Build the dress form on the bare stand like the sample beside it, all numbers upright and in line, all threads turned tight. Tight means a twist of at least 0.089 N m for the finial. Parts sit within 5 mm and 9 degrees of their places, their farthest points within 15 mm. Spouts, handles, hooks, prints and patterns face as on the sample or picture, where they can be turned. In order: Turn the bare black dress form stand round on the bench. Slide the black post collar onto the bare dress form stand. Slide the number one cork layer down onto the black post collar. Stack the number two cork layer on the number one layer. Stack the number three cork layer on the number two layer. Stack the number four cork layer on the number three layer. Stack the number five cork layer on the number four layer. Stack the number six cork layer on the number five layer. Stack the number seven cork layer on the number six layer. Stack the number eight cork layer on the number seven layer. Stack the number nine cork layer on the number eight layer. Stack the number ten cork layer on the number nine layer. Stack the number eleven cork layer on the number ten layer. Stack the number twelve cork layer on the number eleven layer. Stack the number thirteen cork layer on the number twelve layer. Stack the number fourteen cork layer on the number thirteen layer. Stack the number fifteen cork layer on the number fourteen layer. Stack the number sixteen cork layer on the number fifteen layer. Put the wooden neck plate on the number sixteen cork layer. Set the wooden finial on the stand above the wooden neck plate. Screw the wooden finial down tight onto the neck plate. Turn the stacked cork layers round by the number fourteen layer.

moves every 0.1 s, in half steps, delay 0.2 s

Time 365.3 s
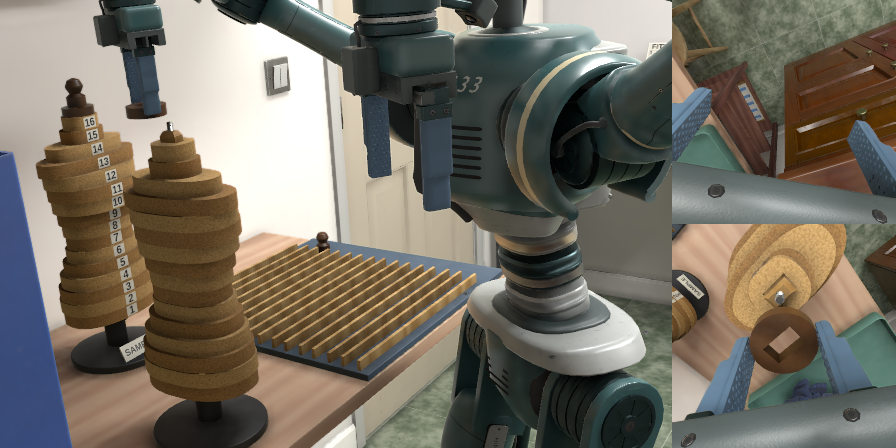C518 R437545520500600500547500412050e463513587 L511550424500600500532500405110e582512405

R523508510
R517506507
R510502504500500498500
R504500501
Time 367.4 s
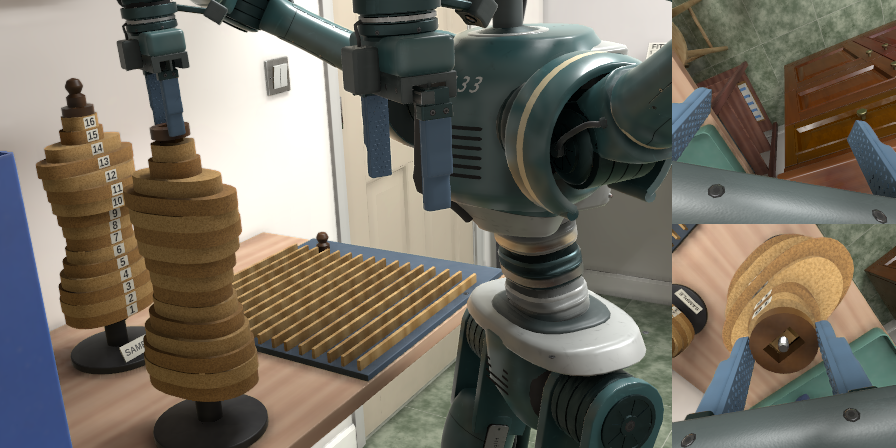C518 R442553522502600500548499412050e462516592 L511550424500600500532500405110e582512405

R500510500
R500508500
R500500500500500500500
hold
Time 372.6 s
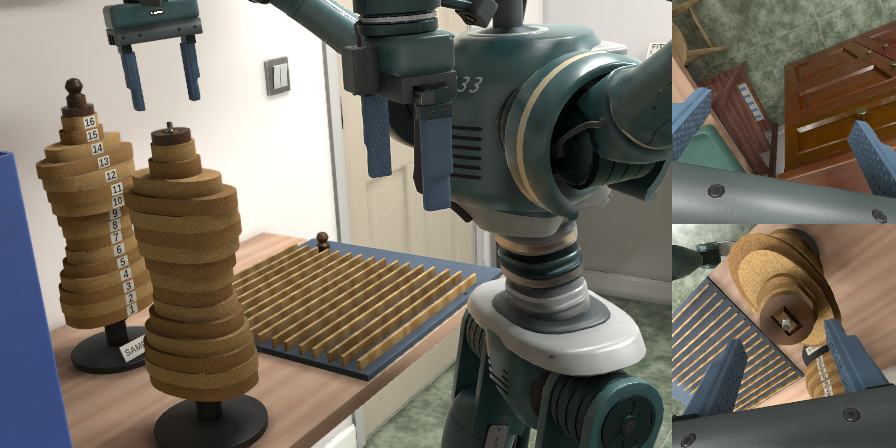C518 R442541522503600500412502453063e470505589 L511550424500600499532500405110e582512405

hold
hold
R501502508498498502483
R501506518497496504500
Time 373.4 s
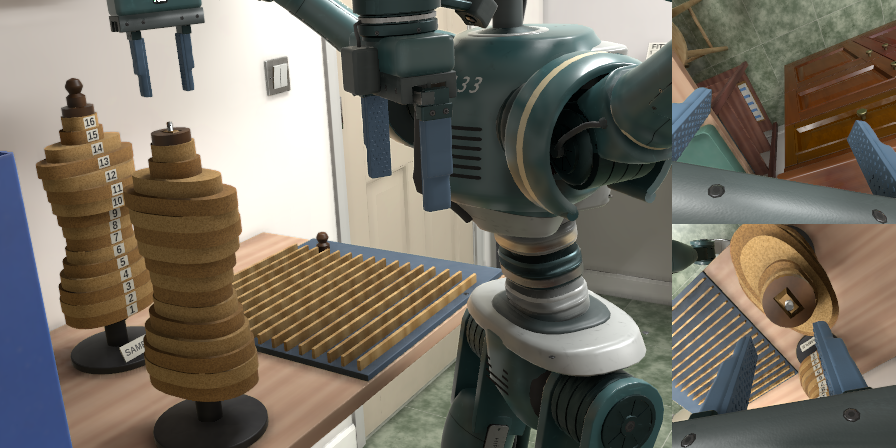C518 R442542531497600496415495447046e471506598 L511550424499600500532500405110e582512405

R499536597485476518500
R500538599485474520500
R502540600487476518500e551576611
R504542600487476516500
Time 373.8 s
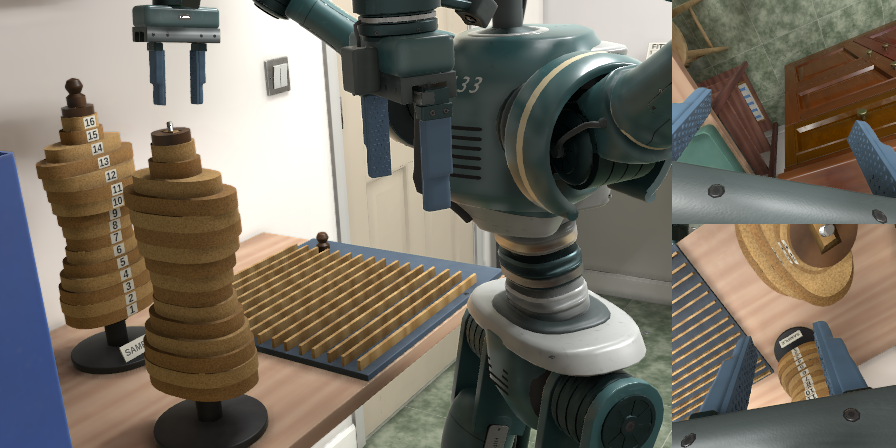C518 R441550551485598483427478435046e477518622 L511550424500600500532500405110e582512405

R509546599492474515500
R511550597496474514500
R516556594502474511500
R520562590507472507500
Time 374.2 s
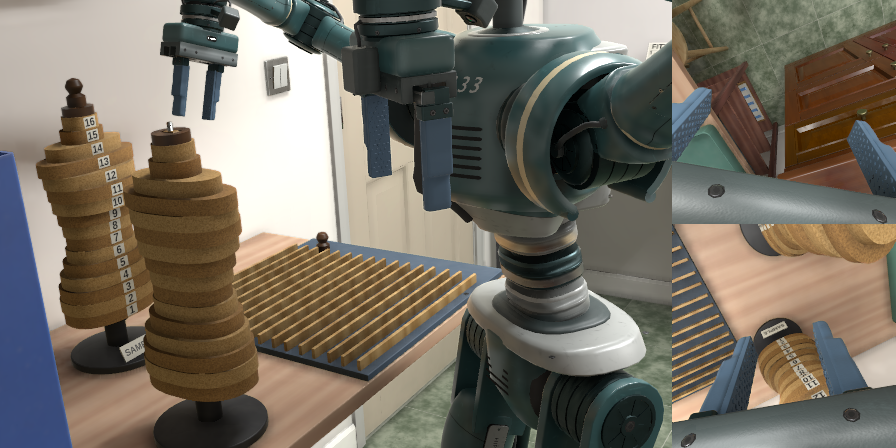C518 R442558569479595475441468426046e489537641 L511550425499600500532500405110e582512405

R524564589509472506500
R524566589509472506500
R524566591509472507500
R524566591511472508500e571586511
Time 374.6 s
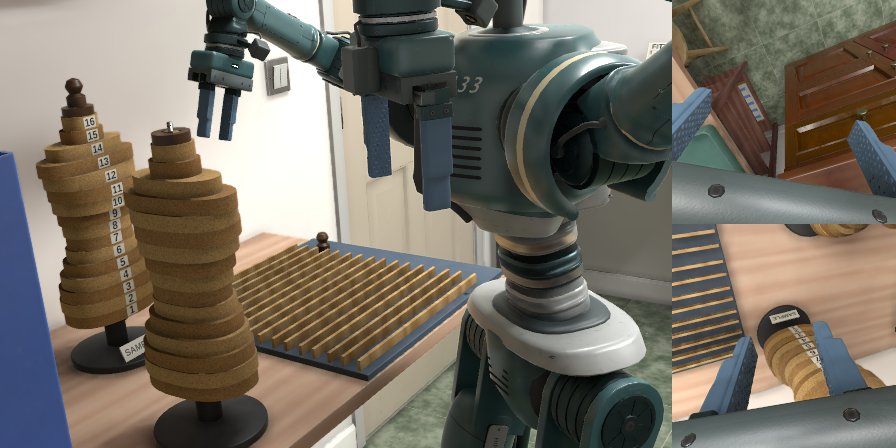C518 R446571587479595476459469414046e503555650 L511550424500600500532500405110e582512405

R524566589511472506500
R525566587509472506500e577560500
R524564589509472506500e589532502
R528562592511470506500e589512500
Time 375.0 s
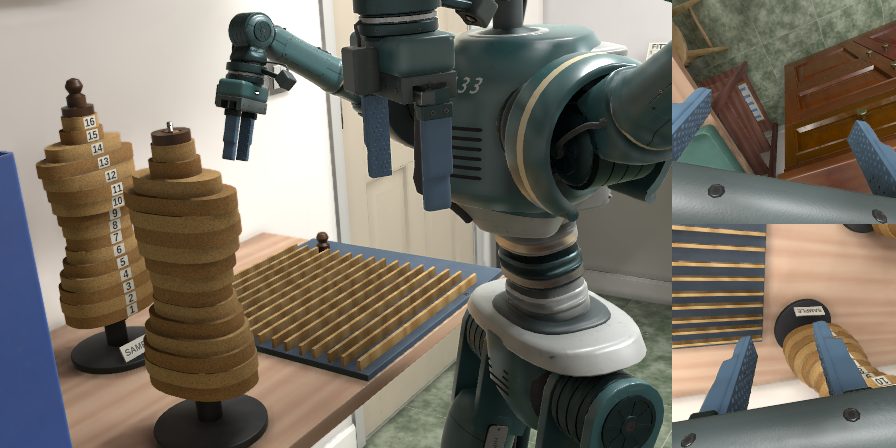C518 R451587609478595478481474405046e518571652 L511550424500600500532500405110e582512405

R530560594512468504500e578510496
R532558594512468500500
R532556594511468498500e554502494
R536554595511466496500e547488497
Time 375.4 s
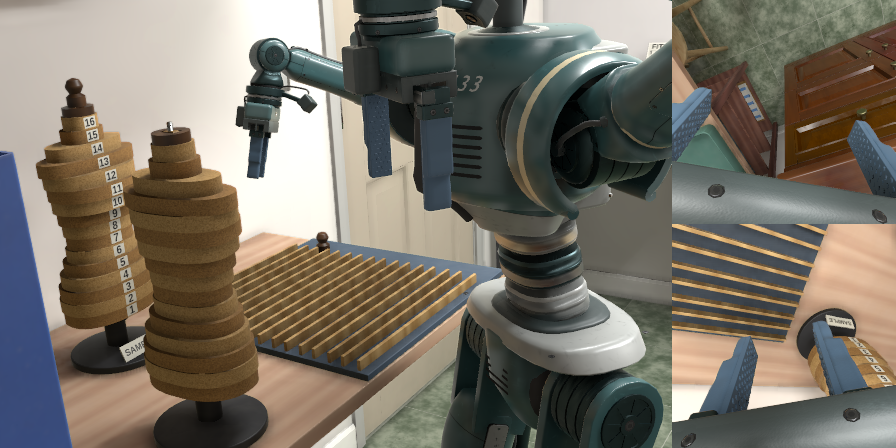C518 R456598626480596480500480402046e535574651 L511550424499600500532500405110e582512405

R538552595511466496500
R538552595513464496500
R536552595513464494500
R538552595511466494500e512496498
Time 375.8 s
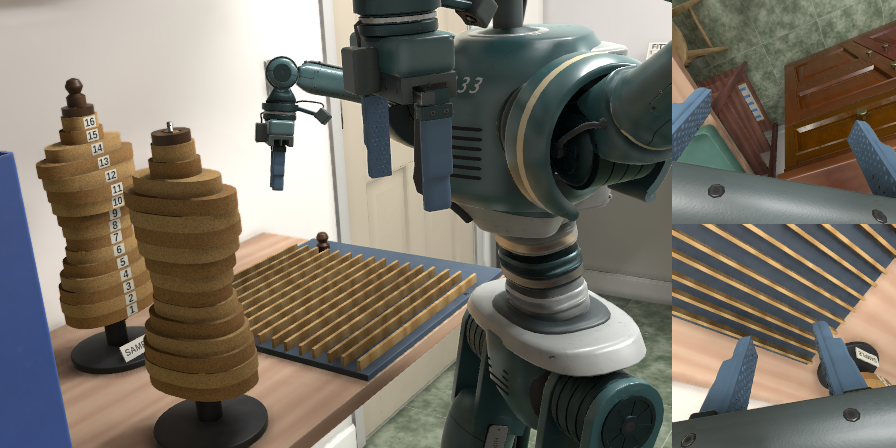C518 R463609646487598484523487404046e543573650 L511550424499600500532500405110e582512405

R538552595511466496500e511498498
R537552597511464496500e506498499
R537552597511464496500e500492502
R535552597511464496500e493494503
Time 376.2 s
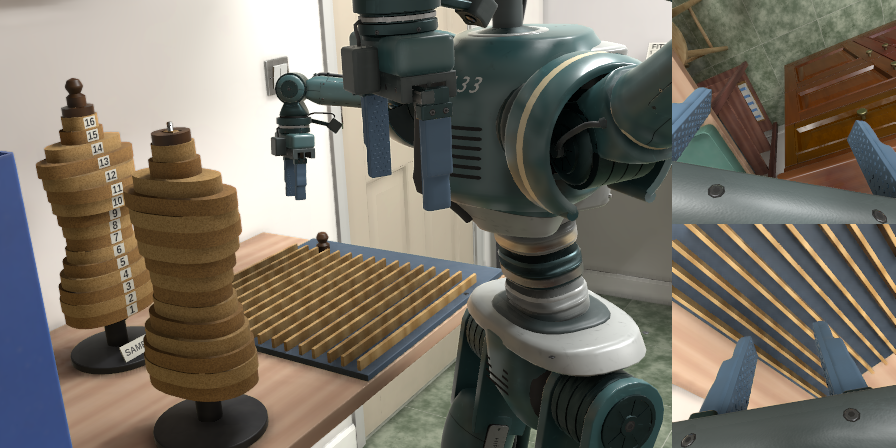C518 R470620666494599490546494411046e546572650 L511550424499600500532500405110e582512405

R536552593511464496500e487498504
R532554590511464496500
R528556577509466497500
R523558562509470497500
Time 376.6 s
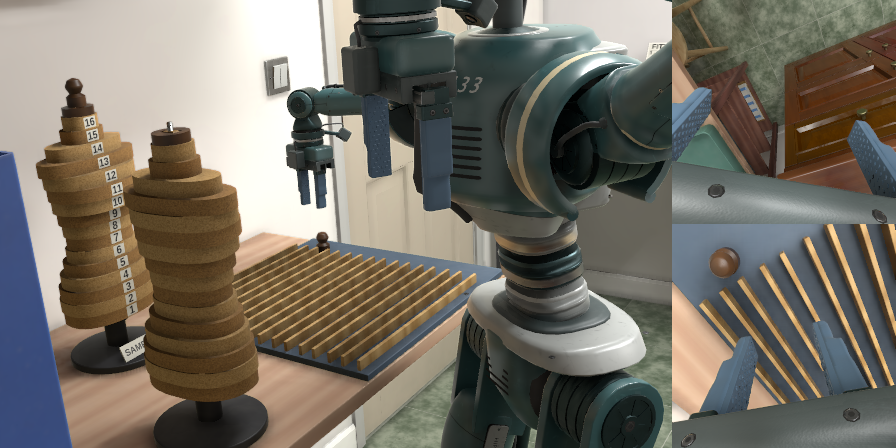C518 R477631686499600496567498426046e543571651 L511550424499600500532500405110e582512405

R513552543506476499500
R508544528504480501500
R502532512502486500500
R501522504500492500500
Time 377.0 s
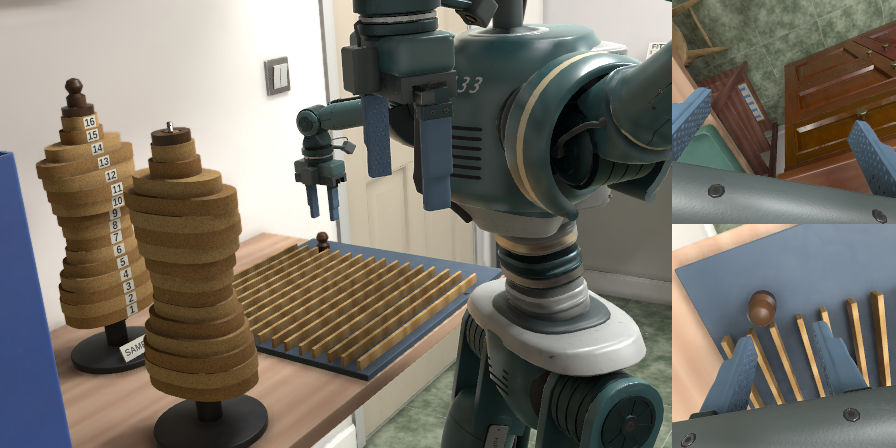C518 R480642696500600500579500439046e539572651 L511550424499600500532500405110e582512405

R500512500
R500504500
hold
hold
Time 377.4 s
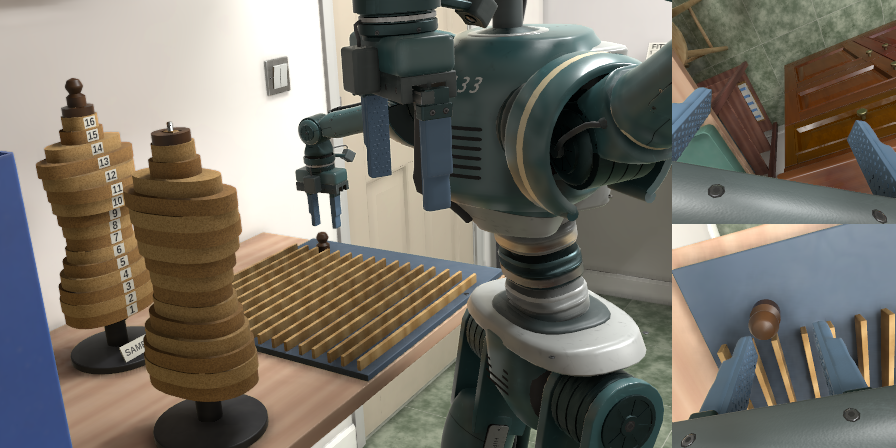C518 R480645696500600500581500442046e538573651 L511550424500600500532500405110e582512405

R497496504
R495494505
R491496509
R489498508
R488498510
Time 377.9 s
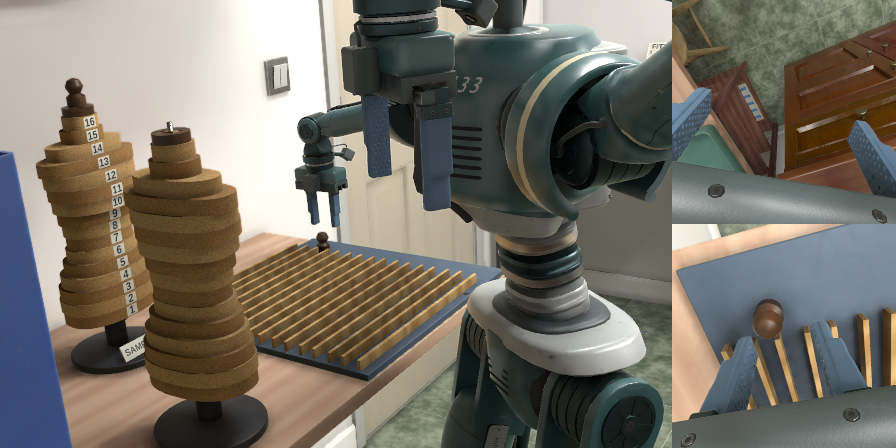C518 R479645698500600500581500442046e537572651 L511550424500600500532500405110e582512405

R491500509
R493502507
R495504505
hold
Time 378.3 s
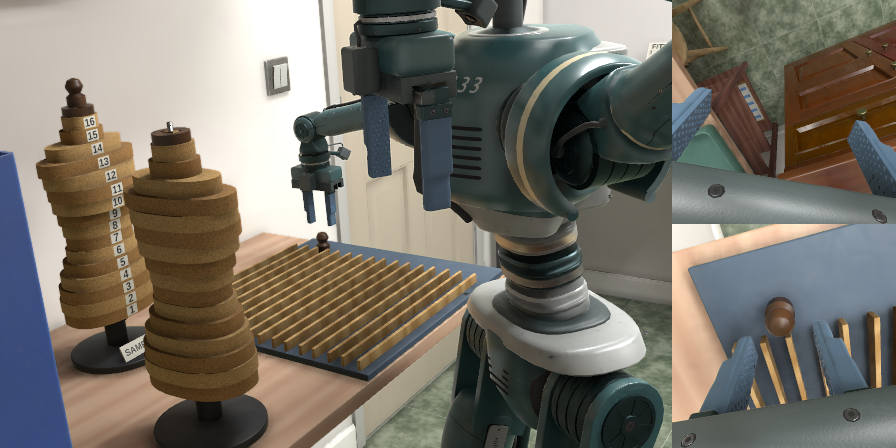C518 R477645699500600500581500442046e533572652 L511550424500600500532500405110e582512405

hold
hold
R502506500
R502512500
R502522500
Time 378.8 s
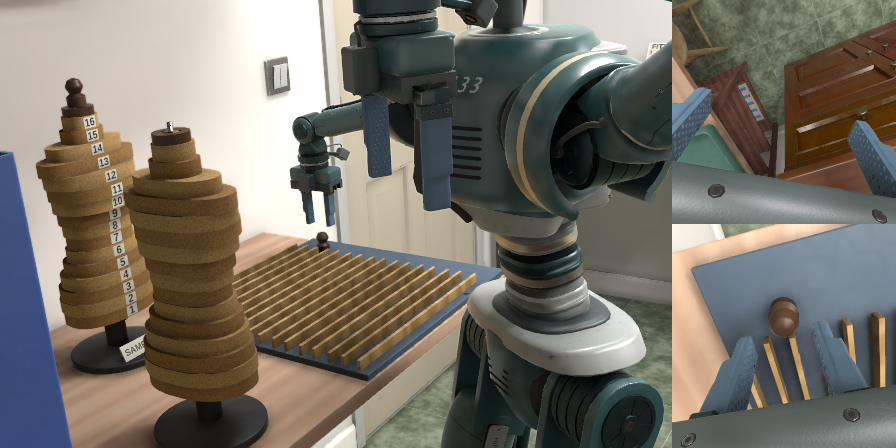C518 R477646700500600500581500442046e533572652 L511550424500600500532500405110e582512405

R500530500
R500536500502498500500
R500538500
R502536500
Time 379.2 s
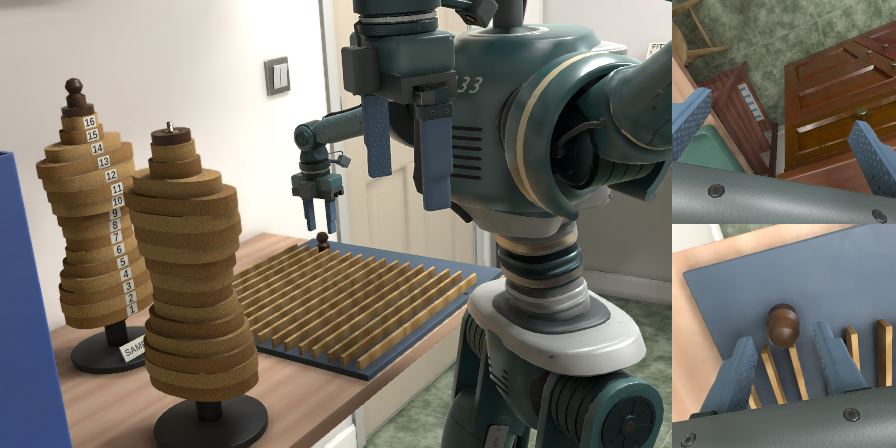C518 R477651700500600500582500442046e531575651 L511550424500600500532500405110e582512405

R500534500
R498526500
R498516500
R500508500
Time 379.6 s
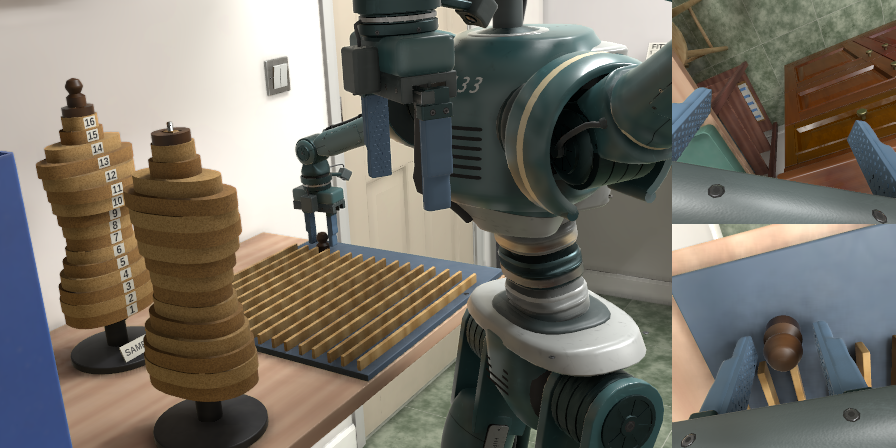C518 R477658700500600501582500442046e529578651 L511550424500600500532500405110e582512405

hold
hold
hold
R500500500500500500460
R500500500500500500460
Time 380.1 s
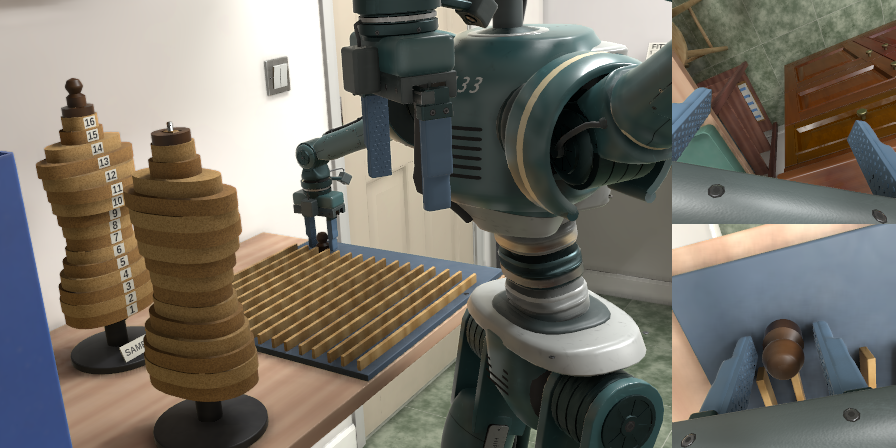C518 R477659700500600501582501442046e529578650 L511550424500600500532500405110e582512405

R500500500500500500460
hold
hold
hold
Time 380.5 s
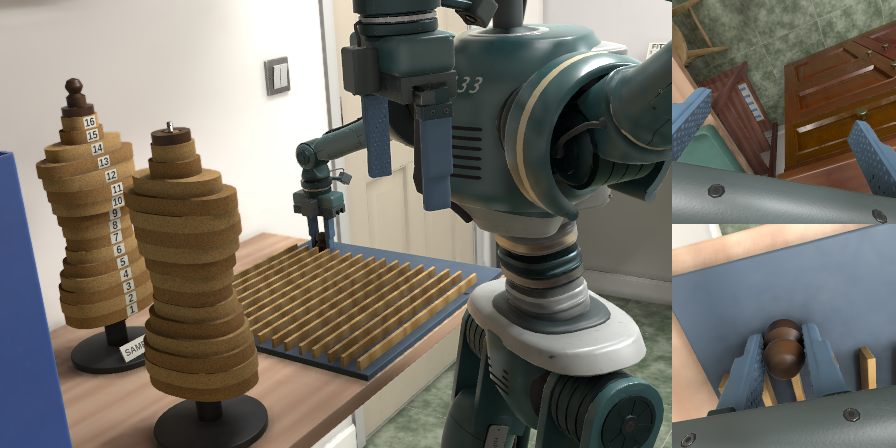C518 R477659700500600501582501442029e529578650 L511550424500600500532500405110e582512405

R500494500498500502500
R500486500498498502500
R495476495498492502500
R485466490498486502500
R473460479493480503500
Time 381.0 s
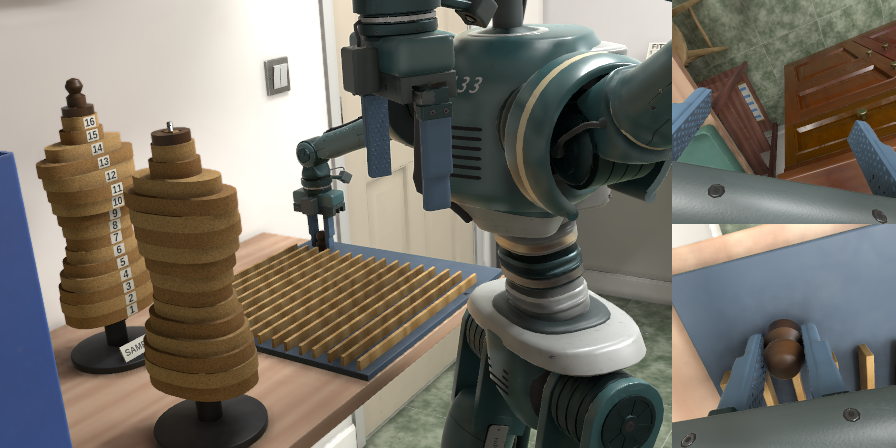C518 R477657700499600500582501443029e530577651 L511550424500600499532500405110e582512405

R460456471491474503500
R449456462491468505500
R438460454489464504500
R435460449489462506500
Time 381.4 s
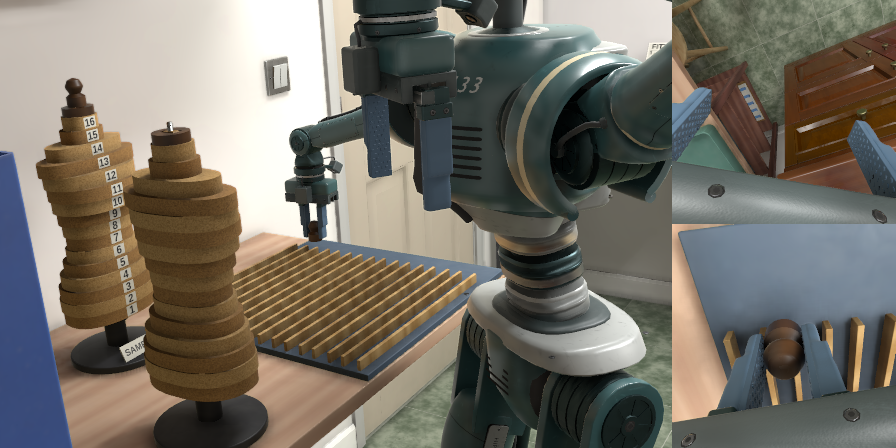C518 R471649695498600496590500457029e529574652 L511550424500600499532500405110e582512405

R437458450487462506500e467494501
R443452448487464506500
R450446447487464506500
R456444446489462508500
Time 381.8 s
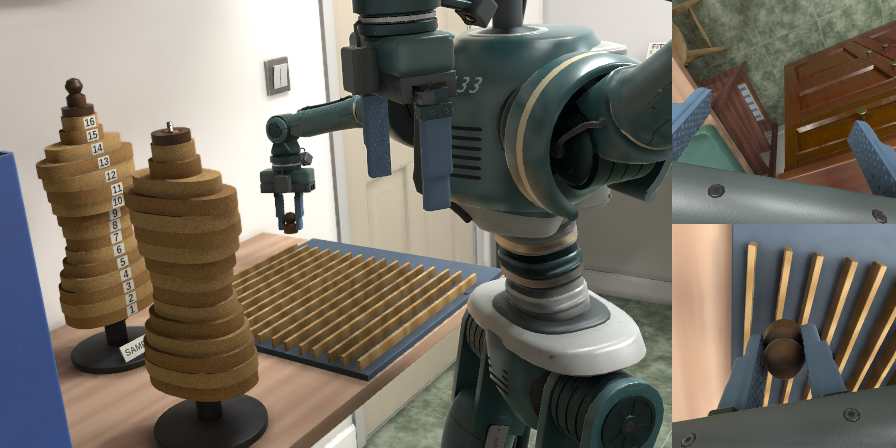C518 R457639683496599485599502486029e523572652 L511550424500600499532500405110e582512405

R460446445491464509500
R466452448491468507500
R474460457493472505500
R483472469495480505500
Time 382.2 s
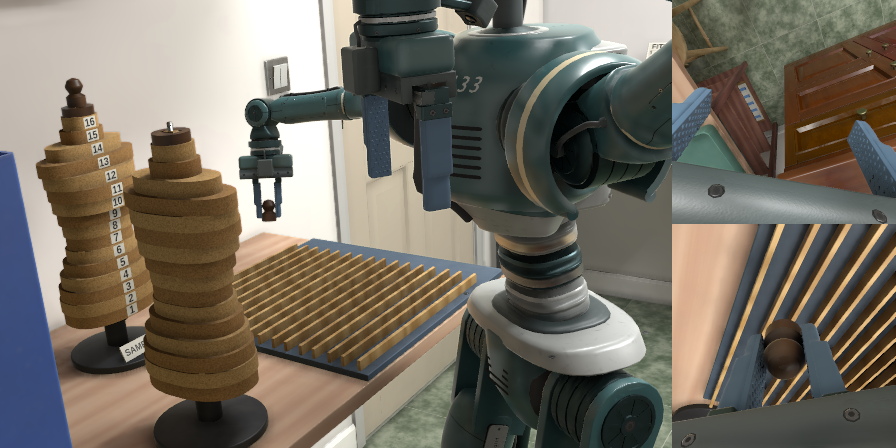C518 R450628673495598479599507509029e520569652 L511550424500600499532500405110e582512405

R489482478497488504500
R496490487498494502500
hold
R498500500
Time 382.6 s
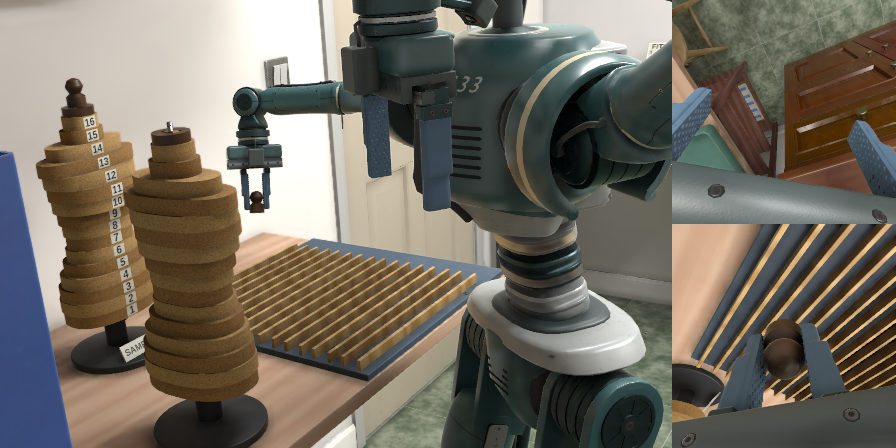C518 R447623666496597475597510522029e519568652 L511550424500600500532500405110e582512405

hold
hold
B499500505
B496499519
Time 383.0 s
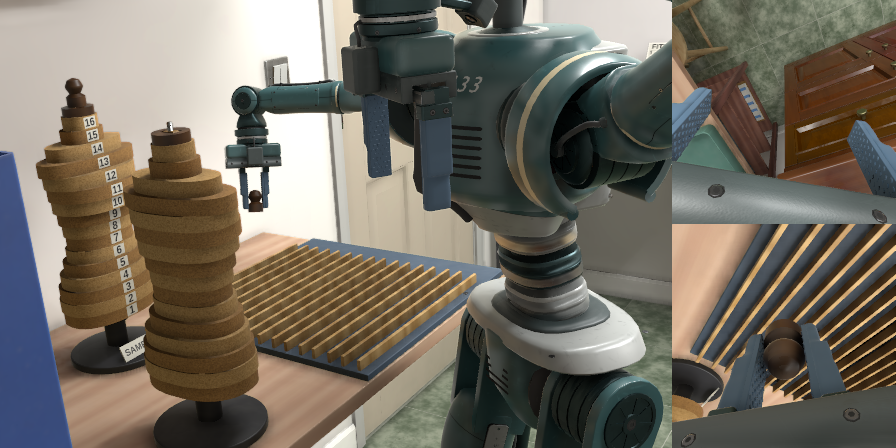C518 R446623666496597475597510522029e519568652 L511550424500600500532500405110e582512405

B493499536
B491499548
B491499547
B493499535
